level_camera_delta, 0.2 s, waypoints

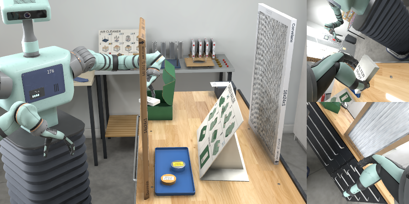R -359 700 1200, 0 100 0, 97 0 23, 80, tips 13 -7 104, 18 85 105, 3 86 106. L -33 700 1694, 20 96 -20, 63 3 77, 49, tips 13 -7 104, 18 -69 105, 3 -70 105. Base. Camera 1821, -1 39 92, 100 2 0

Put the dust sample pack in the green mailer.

R500500500500500500499t500500501i500500500m500500500 L487496548501482501485t501485499i500510499m500506499 B500500500
